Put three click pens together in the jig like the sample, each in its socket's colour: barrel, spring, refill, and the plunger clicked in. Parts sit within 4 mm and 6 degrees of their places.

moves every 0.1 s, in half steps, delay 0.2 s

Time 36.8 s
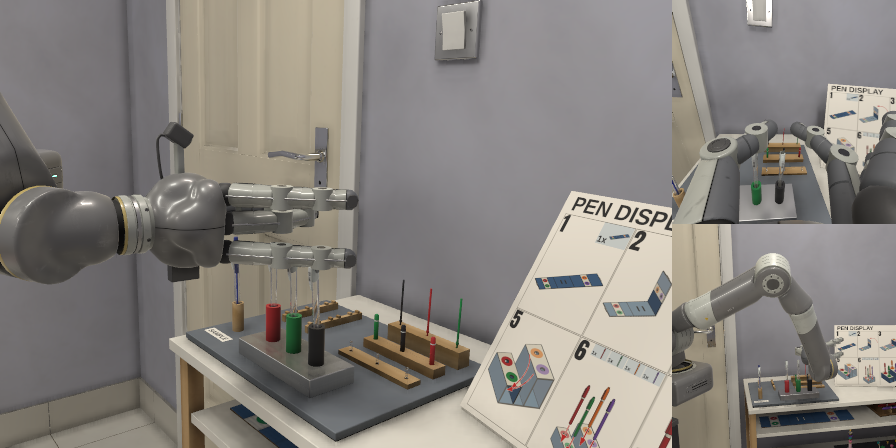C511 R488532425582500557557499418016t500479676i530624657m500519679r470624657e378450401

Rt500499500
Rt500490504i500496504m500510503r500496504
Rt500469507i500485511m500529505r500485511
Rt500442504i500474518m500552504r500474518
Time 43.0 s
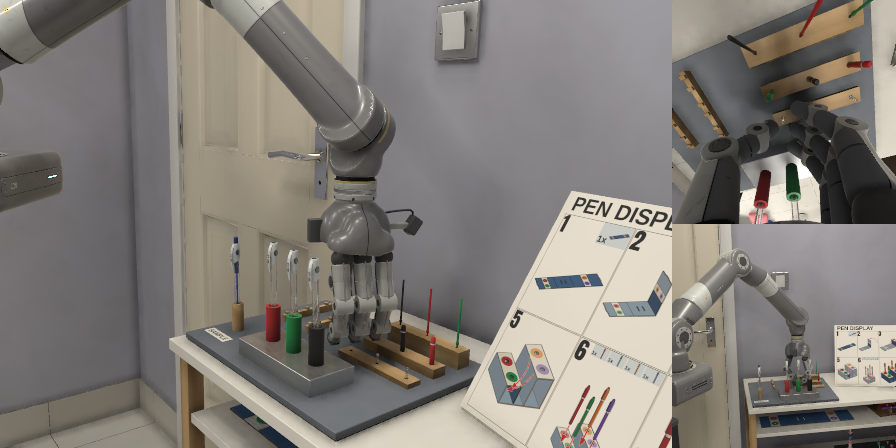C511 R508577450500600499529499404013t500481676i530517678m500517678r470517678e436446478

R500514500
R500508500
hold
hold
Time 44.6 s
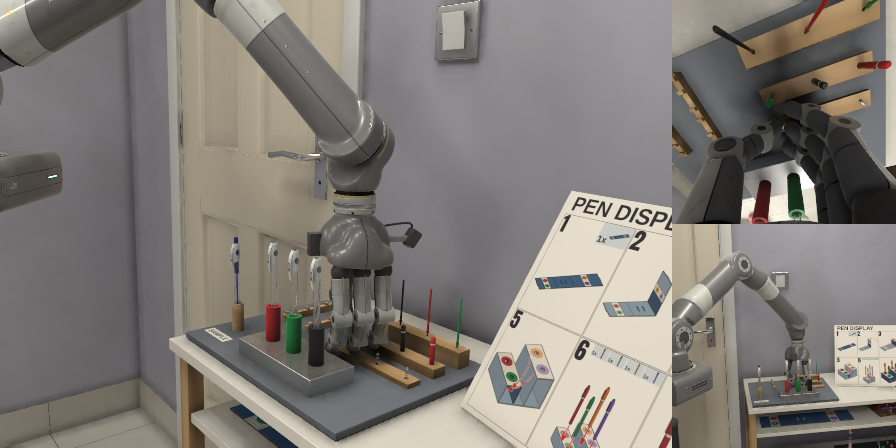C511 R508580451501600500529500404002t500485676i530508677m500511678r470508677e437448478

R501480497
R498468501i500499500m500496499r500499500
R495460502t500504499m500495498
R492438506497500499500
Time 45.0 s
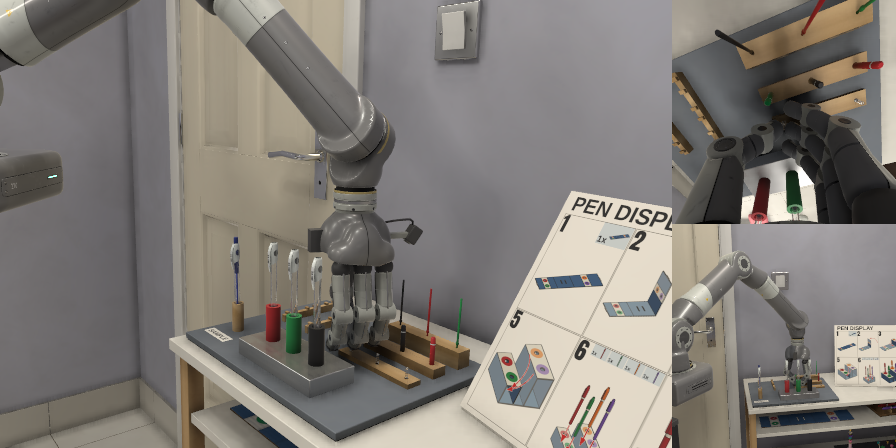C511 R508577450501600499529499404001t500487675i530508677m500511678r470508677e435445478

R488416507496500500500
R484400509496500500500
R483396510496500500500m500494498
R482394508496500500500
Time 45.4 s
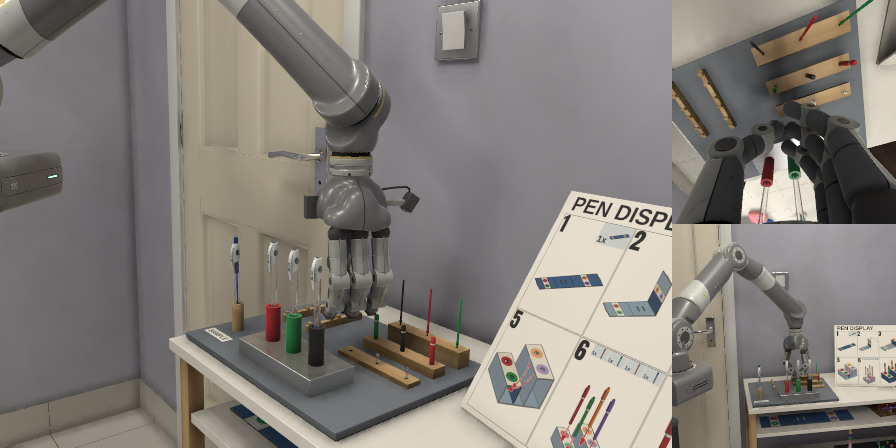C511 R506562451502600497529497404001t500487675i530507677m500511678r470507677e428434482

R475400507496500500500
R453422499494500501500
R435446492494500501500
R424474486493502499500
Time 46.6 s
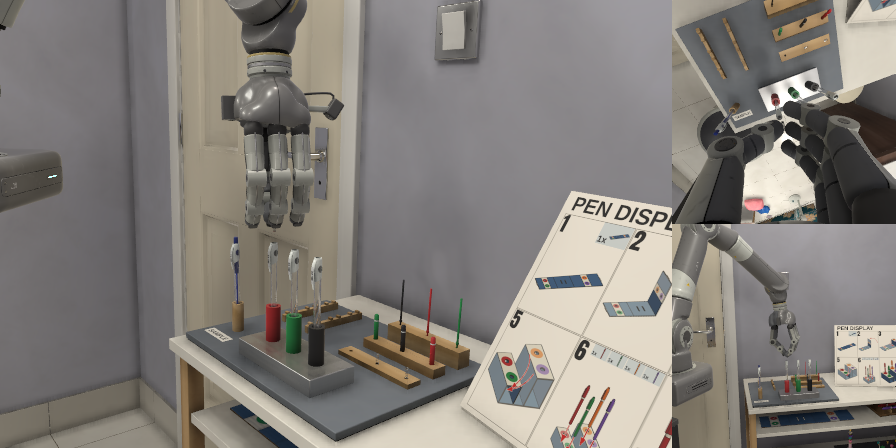C511 R480536449505599487528486405001t500487675i530507677m500511678r470507677e400412487

hold
hold
R499508503503500501500
R500514504504500500500
R501516502
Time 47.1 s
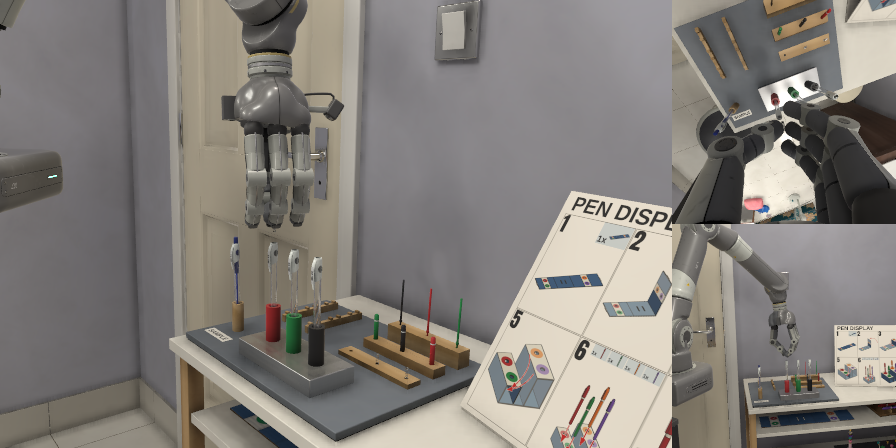C511 R480536449504599488528487405001t500487675i530507677m500511678r470507677e401412487

R500512500
R500510500t500503499m500493497
R500510500
R500510500
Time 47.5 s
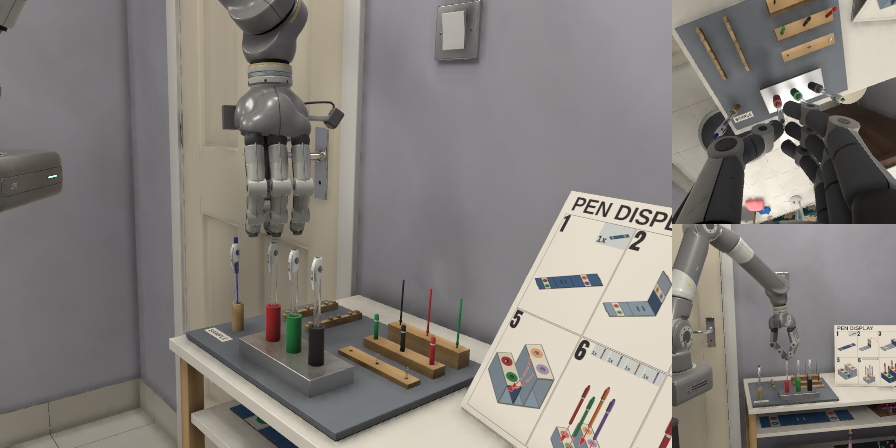C511 R480539449504599489528488405001t500487675i530507677m500511678r470507677e402413486

R500510500
hold
hold
hold
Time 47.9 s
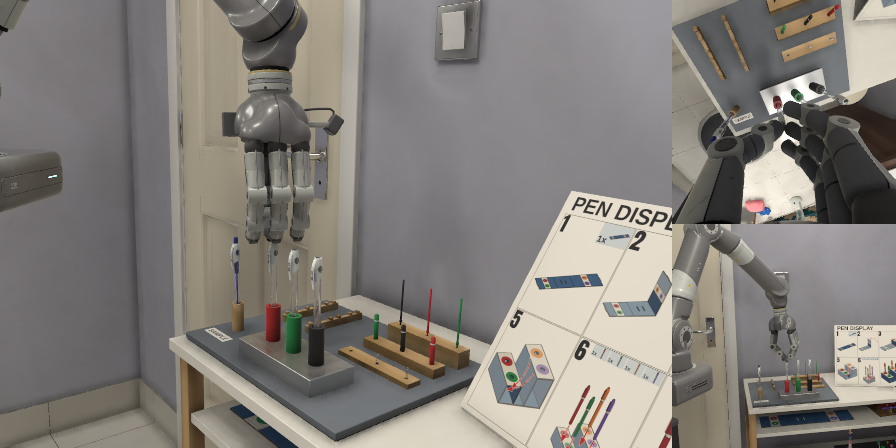C511 R480541449504599489528488405001t500487675i530507677m500511678r470507677e403414486

Rt500502500m500497499
R500498500t500501500m500499500
Rt500499500i500502500m500502500r500502500
R502494499t500497500i500503500m500503500r500503500
R503482501t500496499i500505500m500504499r500505500
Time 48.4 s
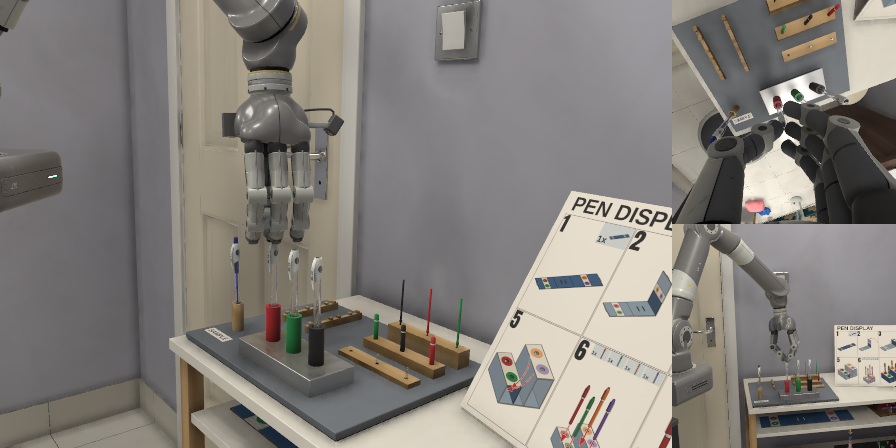C511 R480541449504599489528488405002t500487676i530507677m500512679r470507677e403414486

R509472500501500502500t500495499i500507500m500504499r500507500
R537476499503500503500t500497500i500507501m500503500r500507501
R566488497505500502500t500498501
R591500497508500503500
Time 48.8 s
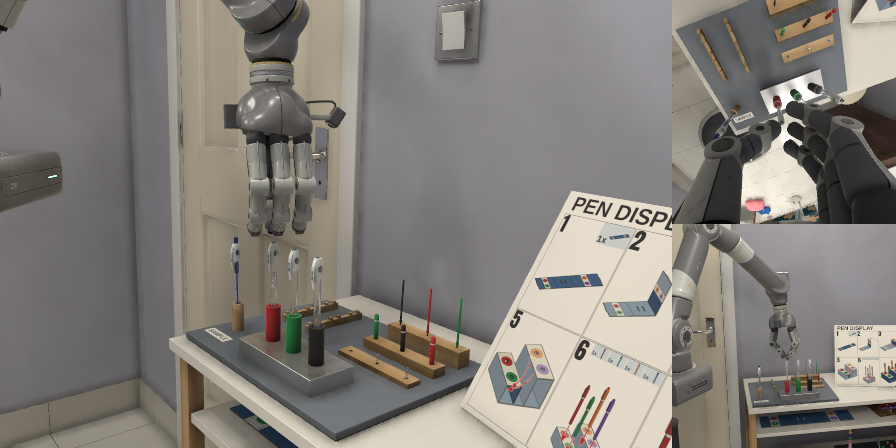C511 R482537449504599489529489405010t500483675i530513677m500516678r470513677e404414486

R598508494508500503500t500499500
R592526490507500501500
R577548486506500499500
R555568480506500499500
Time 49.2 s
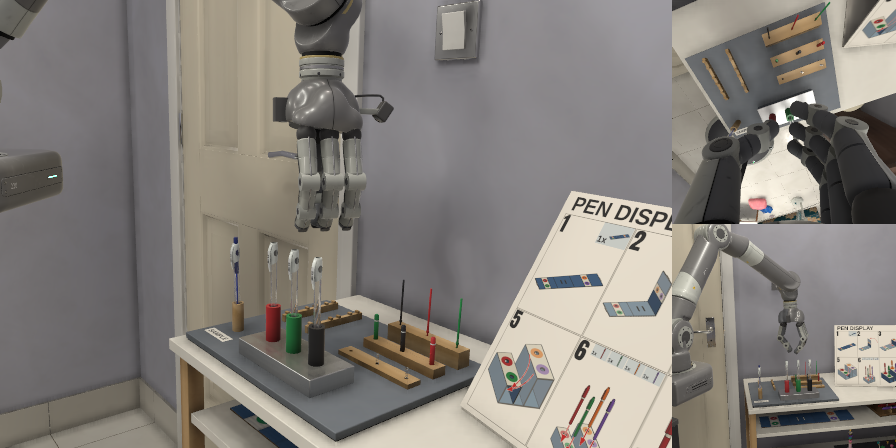C511 R501537448501600495529495404012t500481676i530516678m500517678r470516678e420426483

R537582479
R523588477
R516588477501500497500
R514586478
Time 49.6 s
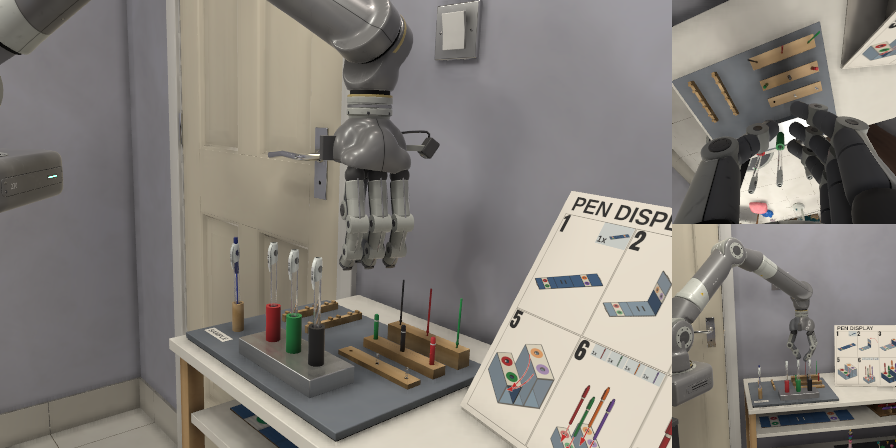C511 R513553444500600498529498404013t500481676i530517678m500517678r470517678e432440478

R514578478502500499500
R511558484
R507536490
R503516497
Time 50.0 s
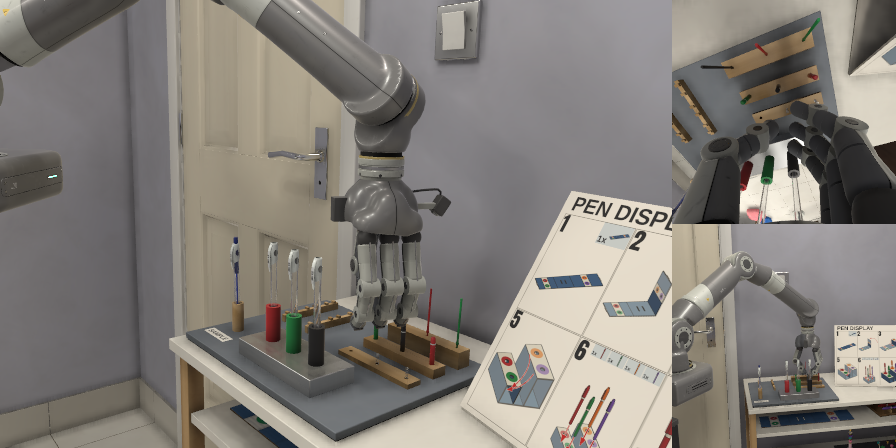C511 R516570440499600500529500404013t500481676i530517678m500517678r470517678e438451473

R499508498
hold
R500500500
hold
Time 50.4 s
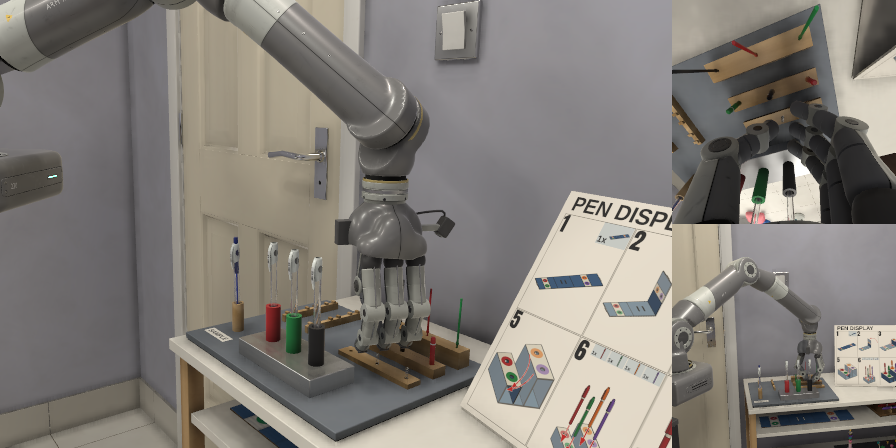C511 R517574439500600500529500404013t500481676i530517678m500517678r470517678e439453472

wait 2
R498510501
R499520503
R499522503
R501518502
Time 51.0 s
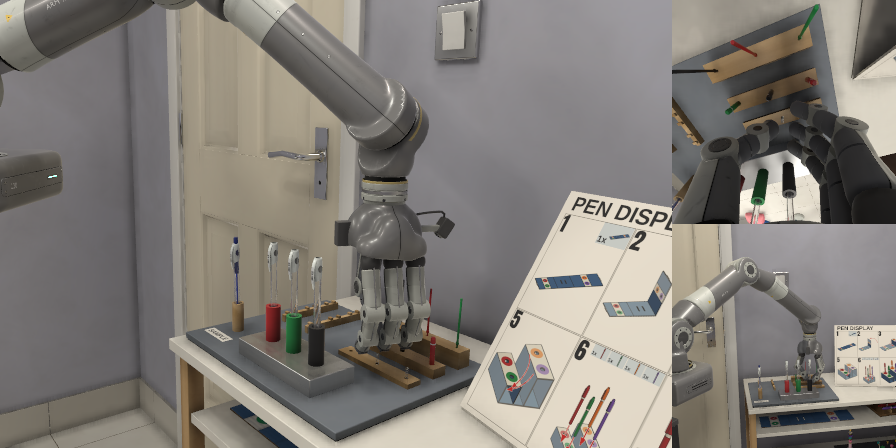C511 R516575439500600500529499404013t500481676i530517678m500517678r470517678e440454473

R500516500
R500514500
R500508500
hold
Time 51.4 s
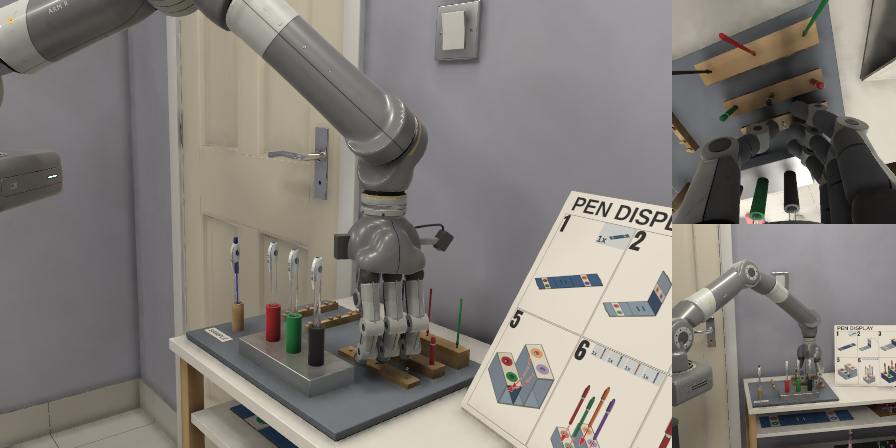C511 R517580440500600500529500404013t500481676i530517678m500517678r470517678e441456472

hold
Rt500504500i500495500m500496500r500496500
Rm500495500r500495500
Rt500504500i500494500m500495500r500495500
Rt500504500i500494500m500495500r500494500
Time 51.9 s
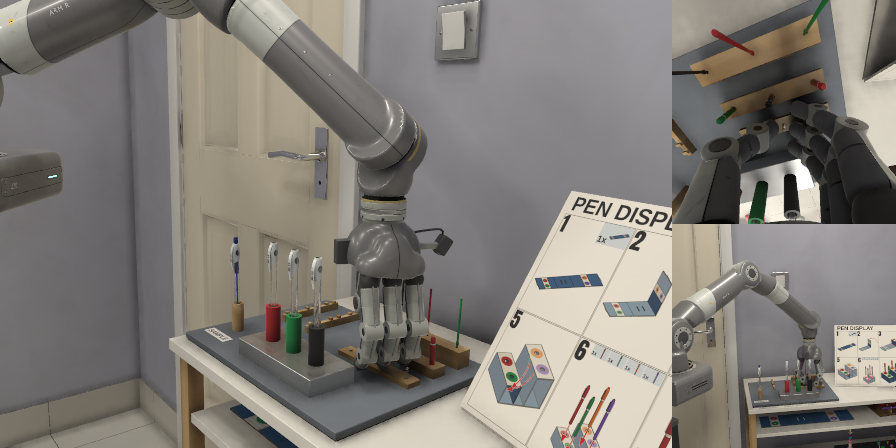C511 R517580440500600500529500404010t500482676i530515678m500515678r470515678e441456472

Rt500504500i500494500m500495500r500494500
Rt500504501m500495500
Rt500501499i500499499m500498499r500500499
Rt500504498i500499499m500497498r500500499
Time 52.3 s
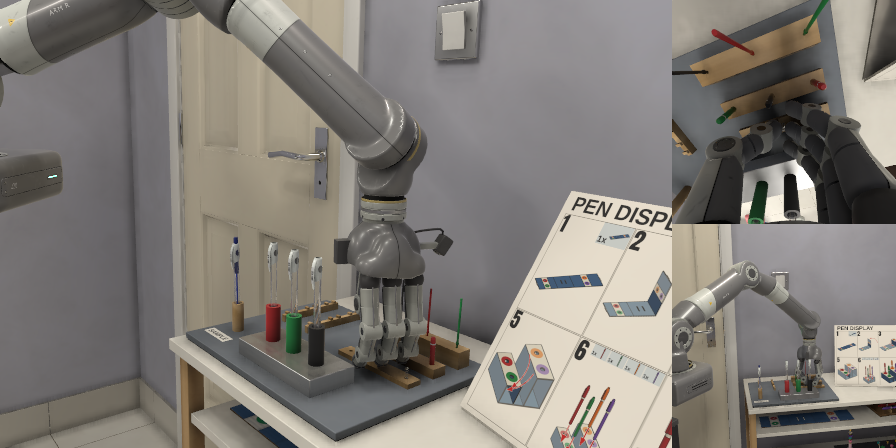C511 R517580440500600500529499404002t500486676i530508678m500511679r470508678e441456472

Rr500500499
Rt500506498i500498499m500495498r500498499
Rt500505498
hold
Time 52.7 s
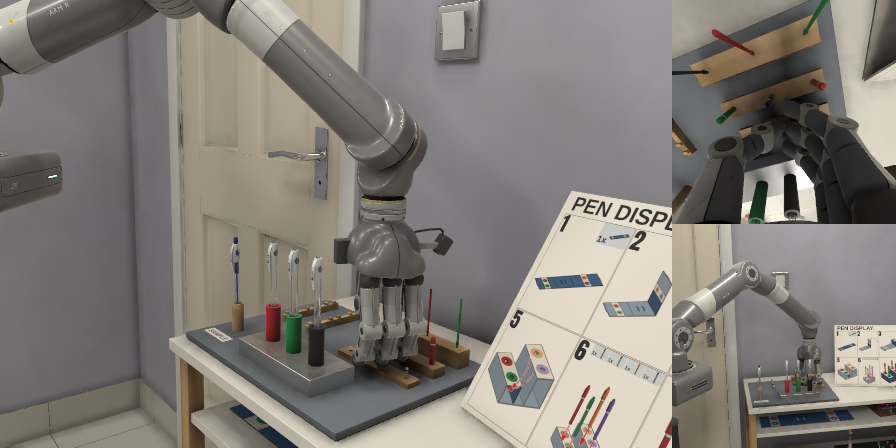C511 R517580440500600500529499404001t500487675i530507678m500511679r470508677e441456472

Rm500494498
R500498500r500499500
R500490500
R498480501
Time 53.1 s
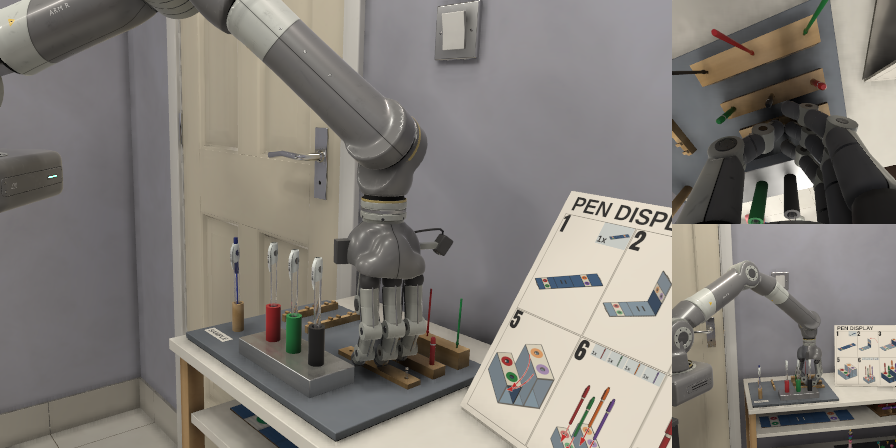C511 R517580440500600500529499404000t500488675i530505677m500512679r470506677e441456472

R496470502
R495460502
R492436506497500499500
R488414507496500500500
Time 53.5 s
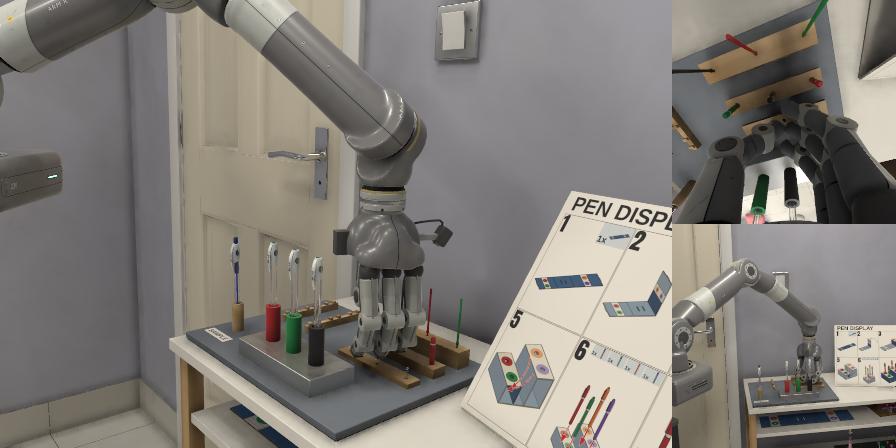C511 R516575440500600500529499404000t500488675i530505677m500512679r470506677e439452473

R485400511496500500500
R484396509496500500500
R480394509496500500500
R472400506496500500500
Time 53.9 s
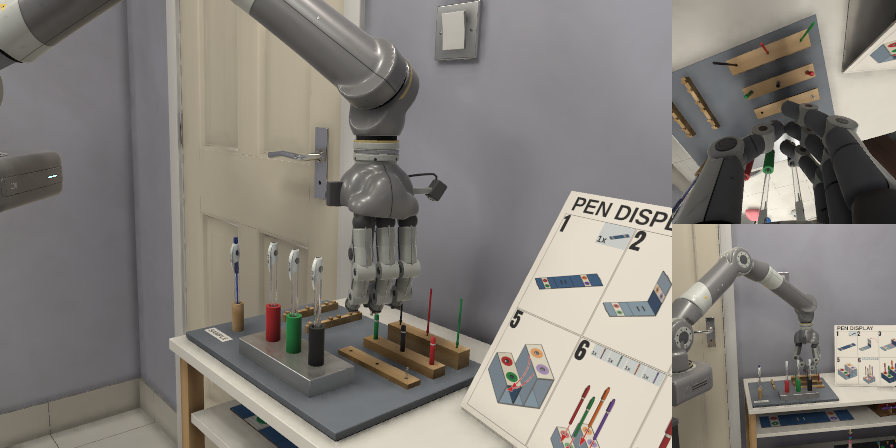C511 R513556442502600497529496404000t500488675i530505677m500512679r470506677e431438478

R452422501494500501500
R434448494493500499500
R423474488493500499500
R419494485494500501500
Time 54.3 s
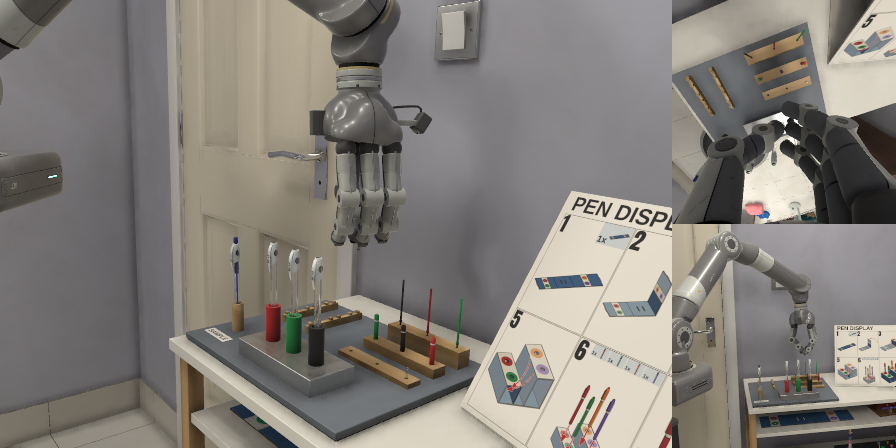C511 R505537442503600492529492405000t500488675i530505677m500512679r470506677e418425482

R435504487494500501500
R457504491
R479502496498500501500
R492502497
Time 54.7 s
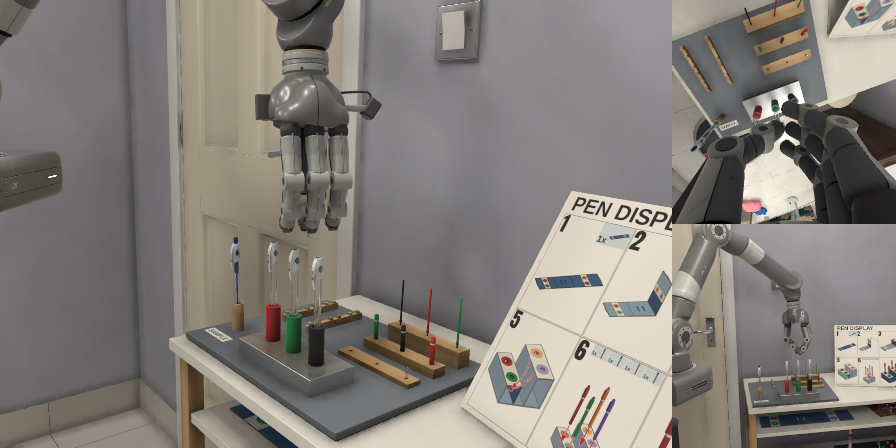C511 R490535439505599488529487405000t500488675i530505677m500512679r470505677e408417483

hold
hold
hold
Rt500503499m500493497
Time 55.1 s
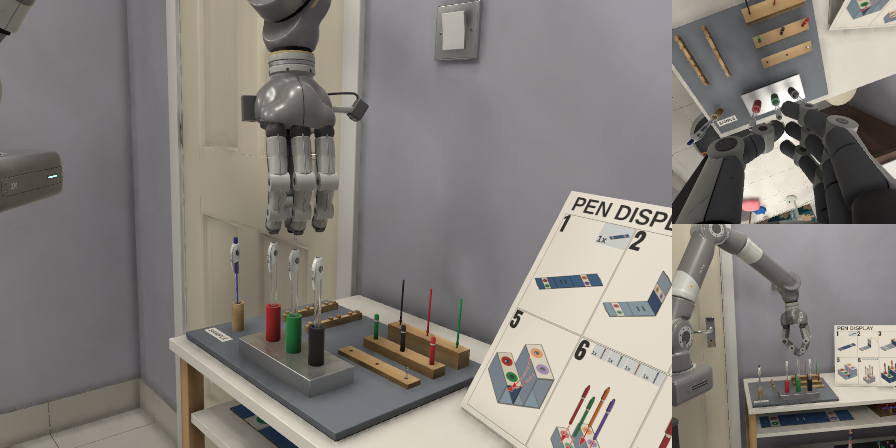C511 R488536439504599487529487405000t500488675i530505677m500512679r470505677e408417483

hold
hold
R499508503502500499500
R500514504504500498500
R500514504
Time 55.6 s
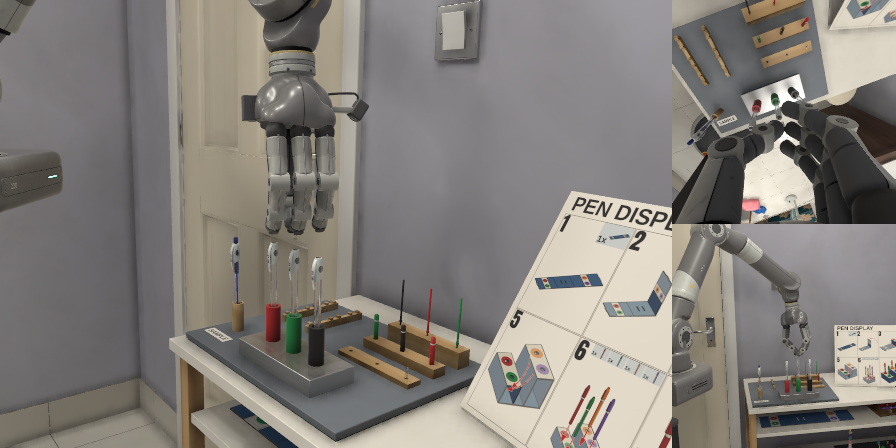C511 R488536439504599487529487405000t500488675i530505677m500511678r470505677e408417483

R499512503
R501512502
R500512500
R500512500
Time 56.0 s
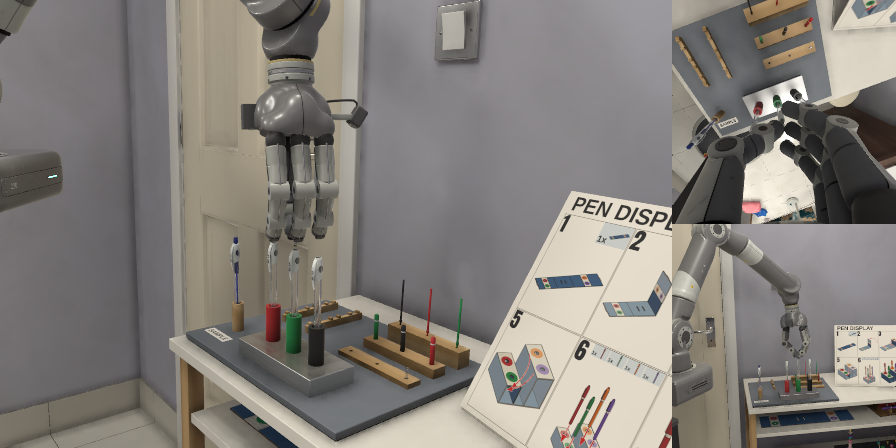C511 R488539440505599489528488405000t500488675i530505677m500511678r470505677e409417483

R500510500
hold
hold
hold
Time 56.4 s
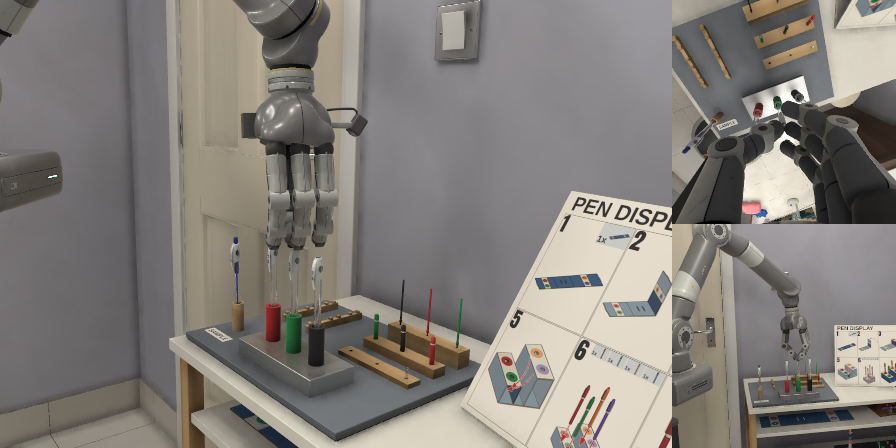C511 R488541440505599489528488405000t500488675i530505677m500511678r470505677e410418483

Rt500502500m500497499
R500498500t500500501m500499500
Rt500499500i500502500m500502500r500502500
R500494500t500497499i500503500m500503500r500503500
R503482501t500496499i500505500m500504499r500505500
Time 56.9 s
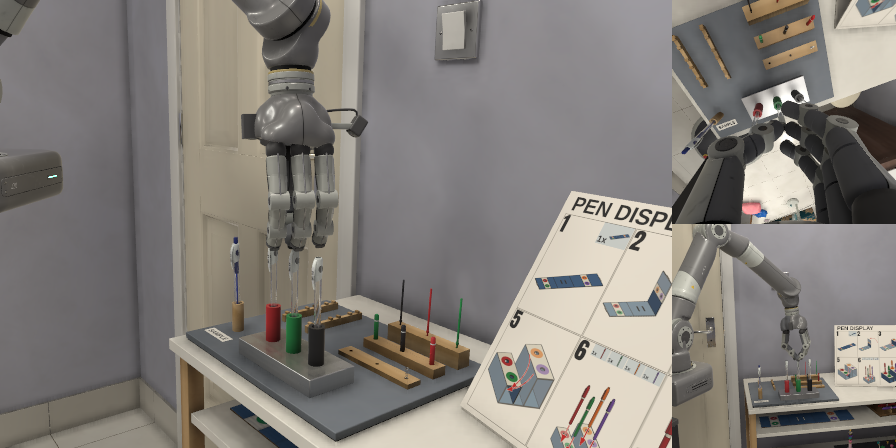C511 R488541440505599489528488405002t500487676i530505677m500512679r470506677e410418483

R511472500501500502500t500494500i500509501m500505500r500508501
R537476499503500503500t500496500i500508501m500503500r500508501
R566490497505500502500i500507501r500506501
R591500493508500503500t500499500
